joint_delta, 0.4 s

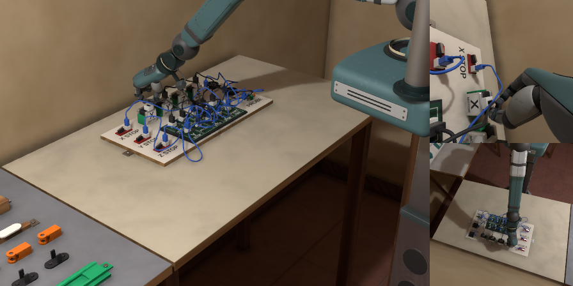R joints -20 75 64 -4 -35, 750 248 78, 31 -25 -92, 67 74 3, 4, tips 16 33 124, 16 60 125, 7 45 62. Torso joints 836. Base. Camera -654 1175 867, 67 -56 -49, -64 -76 -1

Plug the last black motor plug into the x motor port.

R502463546490663496t501506499i501494498m500500500
